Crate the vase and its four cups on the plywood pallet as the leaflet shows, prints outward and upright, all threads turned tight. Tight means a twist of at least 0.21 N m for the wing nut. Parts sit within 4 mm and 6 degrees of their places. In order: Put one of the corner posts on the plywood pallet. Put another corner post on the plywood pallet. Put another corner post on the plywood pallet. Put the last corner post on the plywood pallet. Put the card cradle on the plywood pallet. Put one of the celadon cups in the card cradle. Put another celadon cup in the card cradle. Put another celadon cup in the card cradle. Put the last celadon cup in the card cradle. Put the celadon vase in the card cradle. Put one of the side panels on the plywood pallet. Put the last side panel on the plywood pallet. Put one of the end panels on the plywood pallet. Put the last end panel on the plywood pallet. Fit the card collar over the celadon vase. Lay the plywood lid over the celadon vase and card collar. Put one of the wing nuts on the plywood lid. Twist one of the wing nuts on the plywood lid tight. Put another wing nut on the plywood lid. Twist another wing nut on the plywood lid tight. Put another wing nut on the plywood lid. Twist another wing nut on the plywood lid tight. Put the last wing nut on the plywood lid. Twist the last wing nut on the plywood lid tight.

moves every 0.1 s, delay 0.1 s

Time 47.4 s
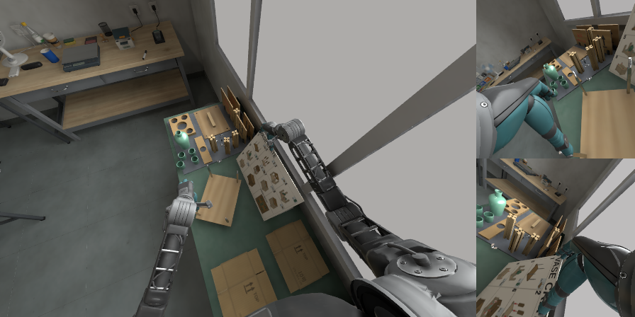C564 R534668359501600500462500592096t515488623i521606624m504606625r487607622e588640261 L450676291500600500539500408096t515512623i521394624m504394625r487393622e435647182 E478563

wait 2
Li501500500r500511501
Li502500500m501500500r500542494
Li502500500m502500500r502563467
Lr503550448
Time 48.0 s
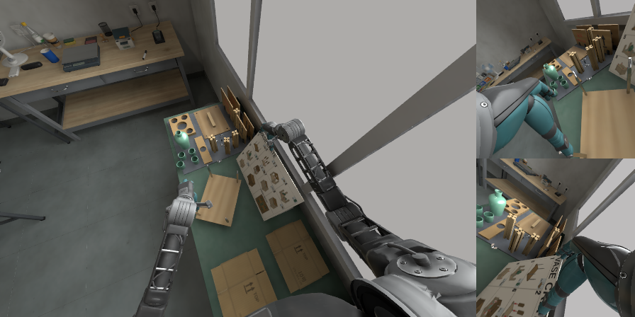C564 R534668359501600500462500592096t515488623i521606624m504606625r487607622e588640261 L450676291500600500539500408096t515512623i523395624m505394625r488439612e435647182 E478563

Lr502522457
Lr501502478
Lr500500492
Lr500499496
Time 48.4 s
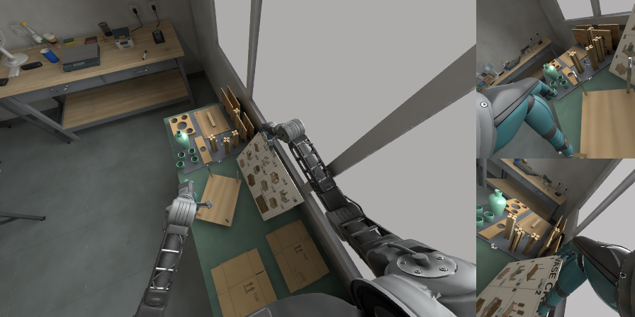C564 R534668359501600500462500592096t515488623i521606624m504606625r487607622e588640261 L450676291500600500539500408096t515512623i523394624m506394625r490460568e435647182 E478563

R500498500 L500498500
R500493500e500493500 L500493500e500493500
R500485500e500485500 L500485500e500485500
R500478501e500479500 L500478501e500479500
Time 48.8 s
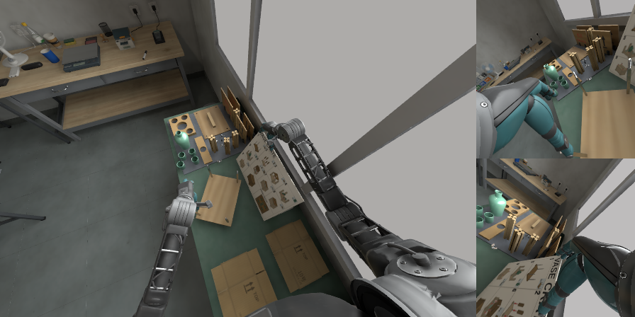C564 R534666359501600500462500592096t515488623i521606624m504606625r487607622e588640261 L450674291500600500539500408096t515512623i523394624m506394625r490459566e435647182 E478563

R500474500e500478501 L500474500e500478501
R500474500e500477501 L500474500e500478501
R500476500e500478501 L500477500e500478500
R501479500e500478500 L501479500e500478500
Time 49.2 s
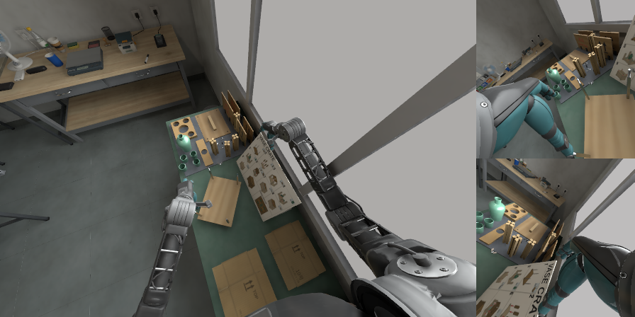C563 R538662362501600500462500592096t515488623i521606624m504606625r487607622e592636264 L453670293500600500539500408096t515512623i523394624m506394625r490459566e439643185 E478563

R501478500e500478500 L501478500e500478500
R500478500e500478500 L500478500e500478500
R500479501e500478500 L500479501e500478500
R501478501e500478500 L500478501e500478500
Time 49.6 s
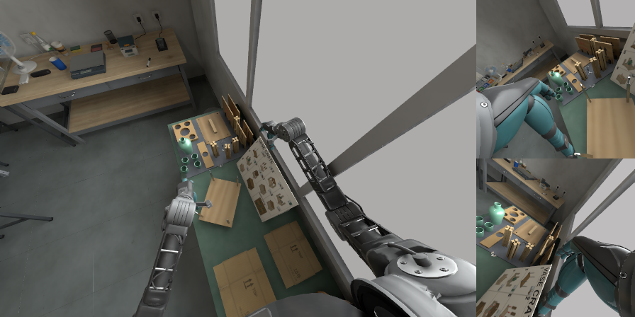C564 R536664359501600500462500592096t515488623i521606624m504606625r487607622e590639262 L451672290500600500539500408096t515512623i523394624m506394625r490459566e437647183 E478563

R501477500e500478500 L501478500e500478500
R500478500e500478500 L501479500e500478500
R500482500e500478499 L501482500e500478499
R501488500e500481498 L500487500e500480498
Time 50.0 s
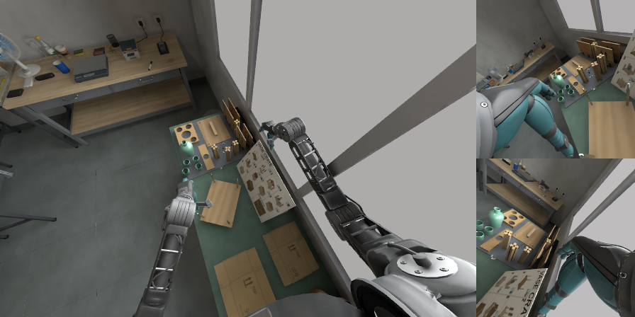C564 R537662359501600500463500593096t515488623i521606624m504606625r487607622e589636260 L451671291500600500538500407096t515512623i523394624m506394625r490459566e435643183 E478563

R501494500 L500494500
hold
hold
hold
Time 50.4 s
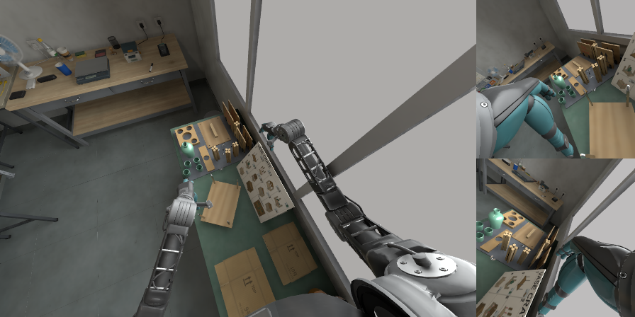C563 R537668364501600500463500593096t515488623i521606624m504606625r487607622e590640265 L452676295500600500538500408096t515512623i523394624m506394625r490459566e436648187 E478563

hold
hold
B502500498
B503500497
hold
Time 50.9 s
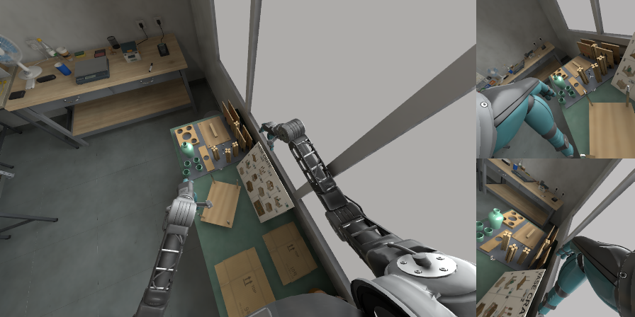C563 R538668364501600500463500593096t515488623i521606624m504606625r487607622e590640265 L452676296500600500538500407096t515512623i523394624m506394625r490459566e436648188 E478563

hold
R500500500
hold
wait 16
R491499500506498503500
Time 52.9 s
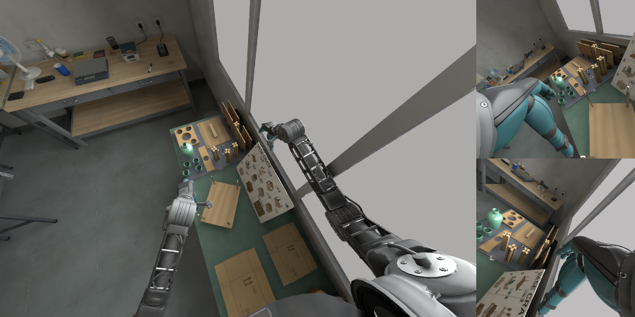C563 R537668364501600500463500593096t515488623i521606624m504606625r487607622e590640265 L452676295500600500538500408096t515512623i523394624m506394625r490459566e436648187 E478563

R480496500514495507500
R466489495524492512500
R458480490531491515500
R456470481534490518500
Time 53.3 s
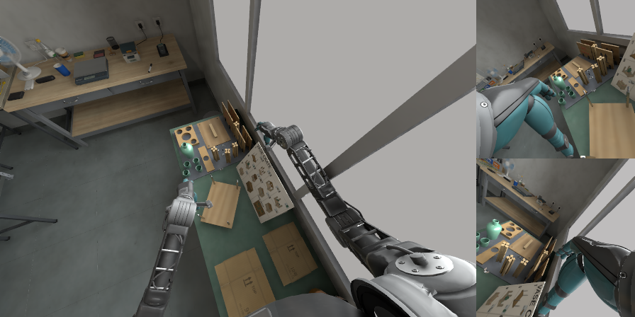C563 R527664364488597523457474586096t515488623i521606624m504606625r487607622e590644254 L452676296500600500538500408096t515512623i523394624m506394625r490459566e436648187 E478563

R460463475533490519500
R467458470531491520500
R473456466529492520500
R480455462527493519500
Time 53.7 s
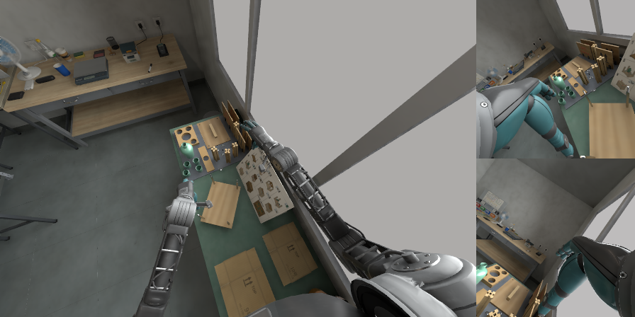C563 R511651356464575556458434562096t515488623i521606624m504606625r487607622e591646242 L452676296500600500538500408096t515512623i523394624m506394625r490459566e436648187 E478563

R486454460525494518500
R491455458523495518500
R496455457522496518500
R501456455521496517500
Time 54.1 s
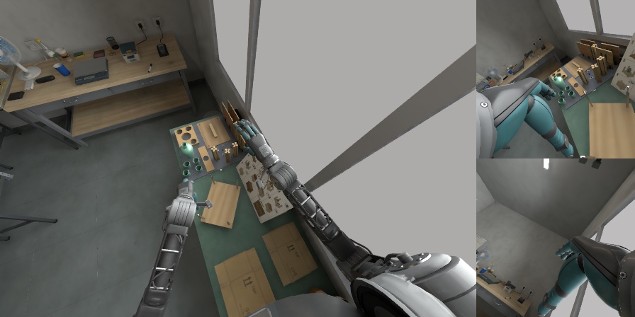C563 R504628338441535573477406526096t515488623i521606624m504606625r487607622e595646227 L452676296500600500538500408096t515512623i523394624m506394625r490459566e436648187 E478563

R505457455521497517500
R509459454520498517500
R511461453520498517500
R515462453519498517500
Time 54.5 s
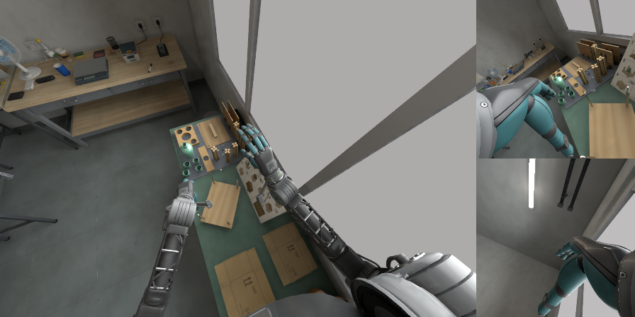C563 R506609319435498576500400498096t515488623i521606624m504606625r487607622e598643217 L452676296500600500538500408096t515512623i523394624m506394625r490459566e436648187 E478563

R518464453519499516500
R521466453518499517500
R523468452518500517500
R525470452518500517500
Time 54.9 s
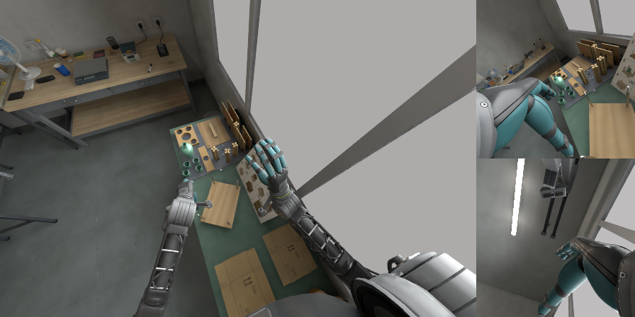C563 R514593300438464570523407472096t515488623i521606624m504606625r487607622e600640209 L452676296500600500538500408096t515512623i523394624m506394625r490459566e436648187 E478563

R526473453517500516500
R525478458516501514500
R522482464513501513500
R517488473510501510500
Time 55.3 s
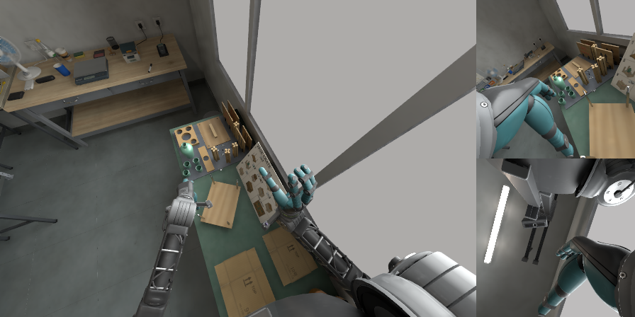C563 R525582281450437559541422452096t515488623i521606624m504606625r487607622e603637203 L452676296500600500538500408096t515512623i523394624m506394625r490459566e436648187 E478563

R511492482507500507500
R506496491504500503500
hold
hold
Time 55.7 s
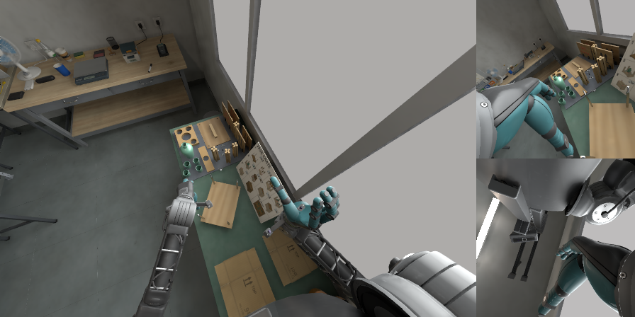C563 R529579274455429554547430446096t515488623i521606624m504606625r487607622e603636202 L452676296500600500538500408096t515512623i523394624m506394625r490459566e436648187 E478563

hold
E502500
E516501
E542503
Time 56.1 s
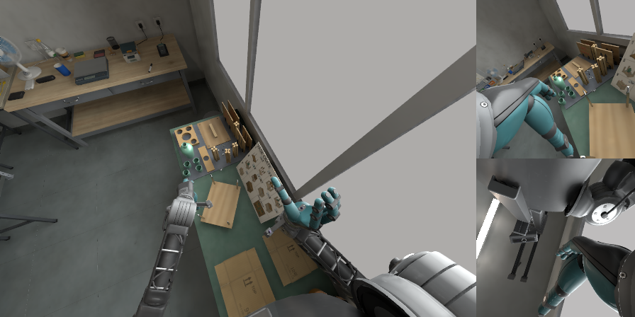C563 R529579274455429554547430446096t515488623i521606624m504606625r487607622e603636202 L452676296500600500538500408096t515512623i523394624m506394625r490459566e436648187 E479563

E576506
E609509
E635511
E650512
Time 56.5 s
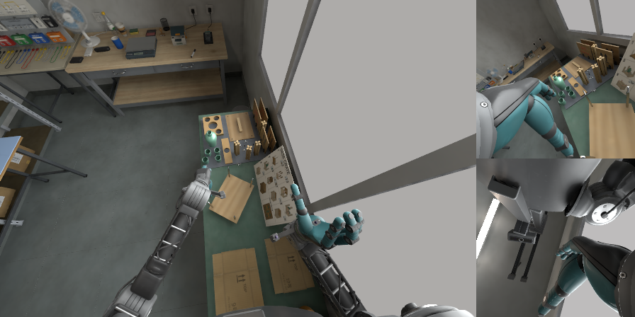C565 R538580262470429563533430436096t515488623i521606624m504606625r487607622e592637174 L468678302500600500515500401096t515512623i523394624m506394625r490459566e427649200 E500565

E652512
E641512
E619510
E586507
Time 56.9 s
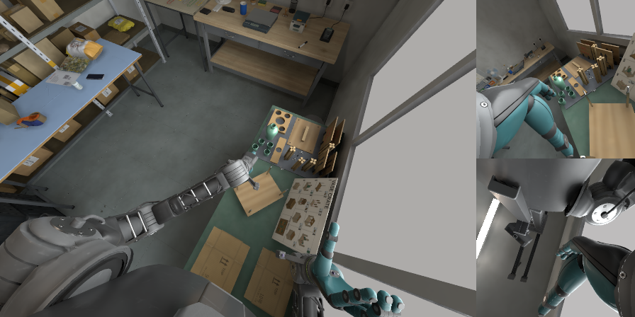C567 R549575242512429569490430429096t515488623i521606624m504606625r487607622e542632138 L515673314500600500455500411096t515512623i523394624m506394625r490459566e423644256 E535568

E550504
hold
hold
hold
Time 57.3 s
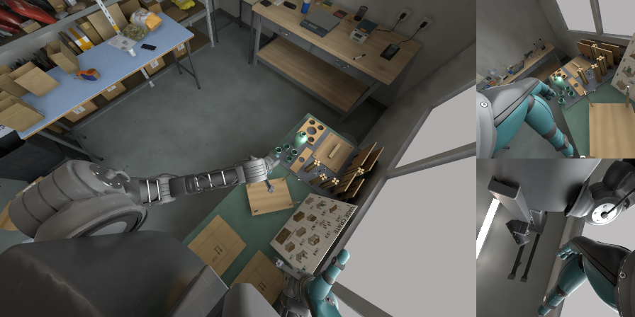C569 R543573226531429563470430435096t515488623i521606624m504606625r487607622e507630129 L531670305500600500431500428096t515512623i523394624m506394625r490459566e426642276 E545569

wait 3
B501500499
B505500495
B513500488
B522500480
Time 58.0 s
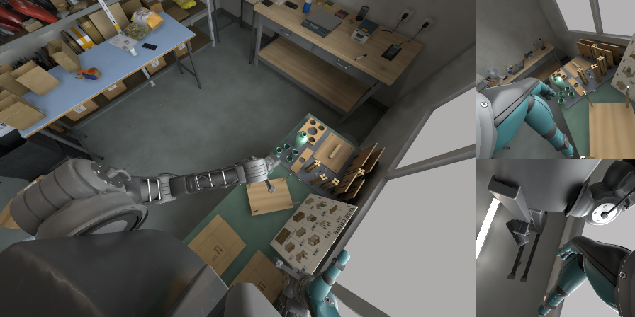C569 R544573226532429562469430436096t515488623i521606624m504606625r487607622e506630130 L533671305500600500430500429096t515512623i523394624m506394625r490459566e429642278 E545569

B530501472
B538502464
B546502457
B553504451
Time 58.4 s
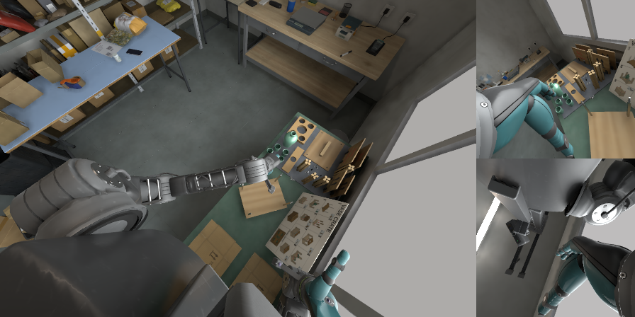C569 R549576227533429562468430436096t515488623i521606624m504606625r487607622e510633132 L540673306500600500429500430096t515512623i523394624m506394625r490459566e437645283 E545569

B559507446
B563510442
B567513439
B570517436
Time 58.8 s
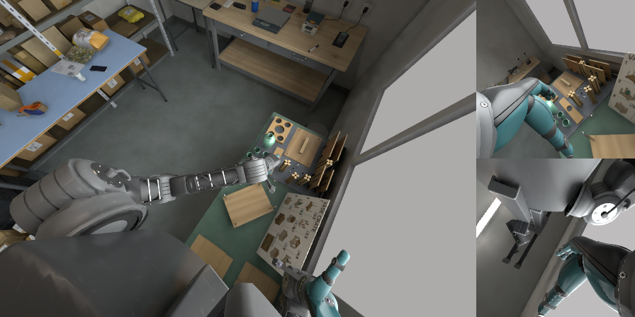C569 R547577226535429561466430437096t515488623i521606624m504606625r487607622e505634134 L541674305500600500427500432096t515512623i523394624m506394625r490459566e437646287 E545569

B571521435
B570524434
B568526434
B565529436
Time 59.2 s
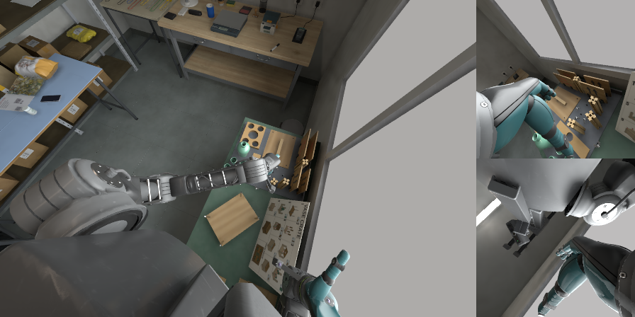C568 R543581230533429562467430437096t515488623i521606624m504606625r487607622e504638133 L535678309500600500428500430096t515512623i523394624m506394625r490459566e429650283 E545569

B560531439
B555532443
B549531447
B543529452
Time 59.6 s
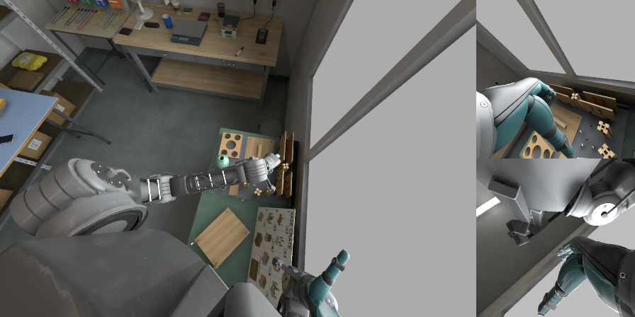C570 R548575227535429561466430437096t515488623i521606624m504606625r487607622e505632135 L541672307500600500427500432096t515512623i523394624m506394625r490459566e436644288 E545569

B536526458
B529523464
B522519472
B516514480
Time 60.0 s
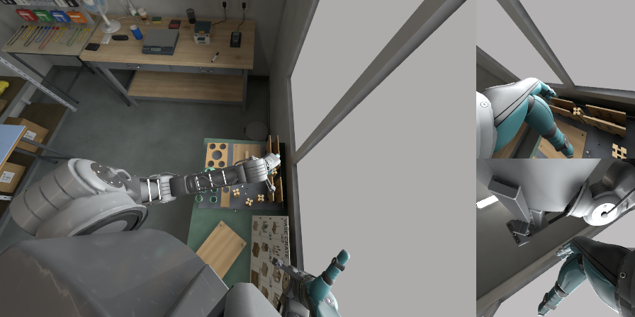C569 R543577226534429561467430437096t515488623i521606624m504606625r487607622e503634131 L535674305500600500428500431096t515512623i523394624m506394625r490459566e429646282 E545569

B509509488
hold
hold
hold
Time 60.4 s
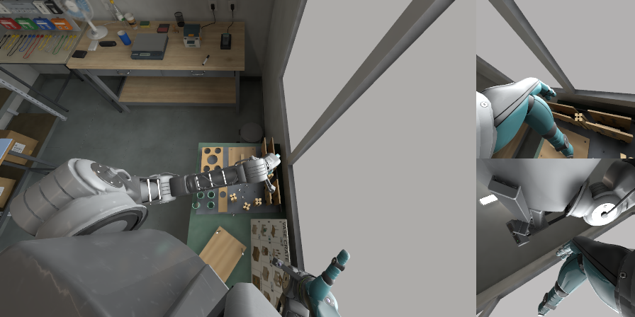C569 R546578224532429562469430436096t515488623i521606624m504606625r487607622e509635127 L535675303500600500430500429096t515512623i523394624m506394625r490459566e430647274 E545569

hold
hold
hold
L496506494500506500500t500492501i500511501m500508500
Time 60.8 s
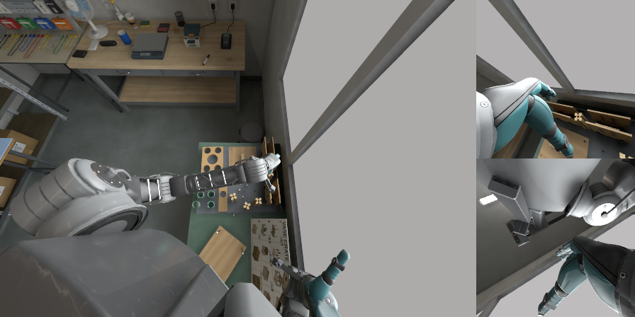C569 R546577224532429562469430436096t515488623i521606624m504606625r487607622e509635127 L535675303500600500430500429096t515512623i523394624m506394625r490459566e430646275 E545569

L491514487500513500500t500488501i500515501m500512500
L485524478500521500500t500486501i501513500m500512500
L482531472500528500500t500488500i501511500m500512500
L479536468500531500500t500487500i500512500m500512500
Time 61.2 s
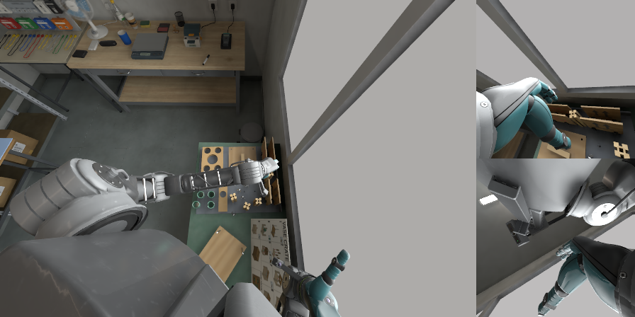C569 R546577224532429562469430436096t515488623i521606624m504606625r487607622e509635127 L531682296499600500416500445075t515499624i524410625m506407625r490459566e419644278 E545569

L478537468500532499500t500489500i500505500m500512500
L478539467499532499500t500495500i500505500m500505500
L479540468499532500500t500501500i500501500
L480542468500532500500t500491499i499506499m500504499r500500499
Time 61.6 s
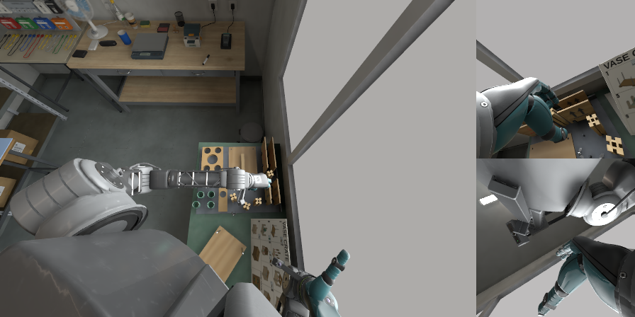C569 R546577224532429562469430436096t515488623i521606624m504606625r487607622e509635127 L522697283500600500401500488054t515488624i524419625m506418625r490459566e408638286 E545569

L480543469500532499500t500498500i500501500m500503500r500501500
L481543473499528500500t501489499i500506500m500506499r500500499
L485539479499522500500t500503500i500498500m501500500r500500501
R500500500 L491530486500514500500t500503500i500498500
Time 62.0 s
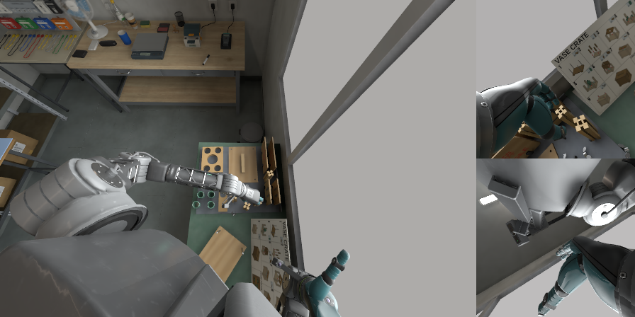C569 R546578224532429562469430436096t515488623i521606624m504606625r487607622e509635127 L514715271500600500405500530042t516481624i524424625m506423625r490460565e410635295 E545569

L495521493
L499510498499502500500
hold
L500500501
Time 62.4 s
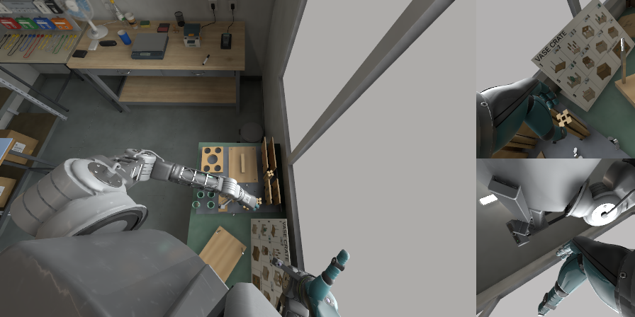C569 R546578224532429562469430436096t515488623i521606624m504606625r487607622e509635127 L512722268500600500408500538049t515485624i524421625m507421625r490460566e412635296 E545569

hold
hold
hold
hold
L502507499
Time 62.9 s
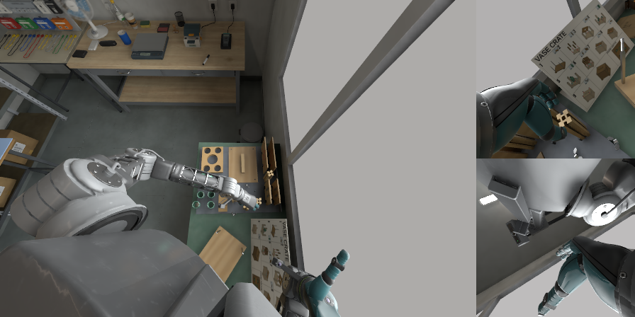C569 R546578224532429562469430436096t515488623i521606624m504606625r487607622e509635127 L512722268500600500408500538049t515485624i524421625m507421625r490460566e412635296 E545569

L503515498
L503521498
L502521499
L501518499
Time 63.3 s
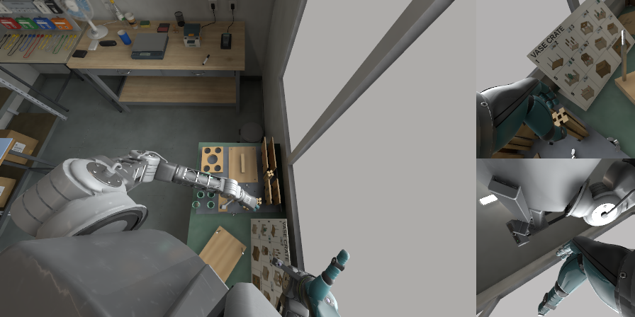C569 R546578224532429562469430436096t515488623i521606624m504606625r487607622e509635127 L513728267500600499408500538050t515485624i524421625m507421625r490460566e414636294 E545569

L500514500
L500508500
L500503501
hold
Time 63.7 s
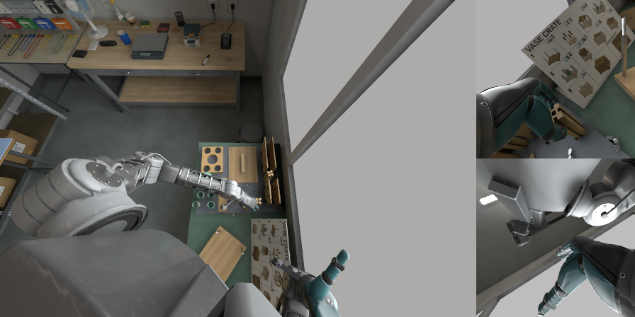C569 R546578224532429562469430436096t515488623i521606624m504606625r487607622e509635127 L513733267500600500408500538050t515485624i524421625m507421625r490460566e417638293 E545569

Lt500494500i500506500m499505500
L500500500t500488500i500512500m499511500
Lt500488500i500512500m500511500
Lt500496500i500502500m500501500
Lt501483496i499507498m500507498r500500498
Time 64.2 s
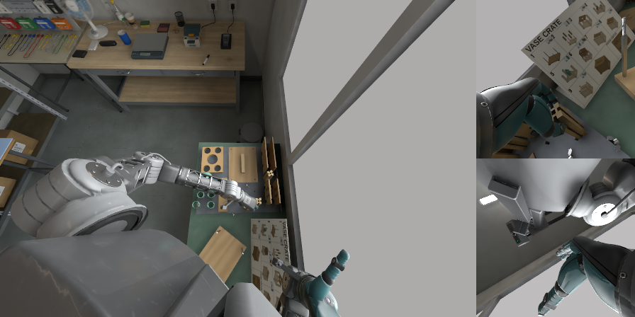C569 R546578224532429562469430436096t515488623i521606624m504606625r487607622e509635127 L513733267500600500408500538029t515476624i524432625m506431625r490460566e417638293 E545569

Lt503467487i498516495m499515494r500500497
Lt505460481i497522492m499520491r500500497
Lm499520491r500500497
Lt504467486i498520494m500519493r500500497
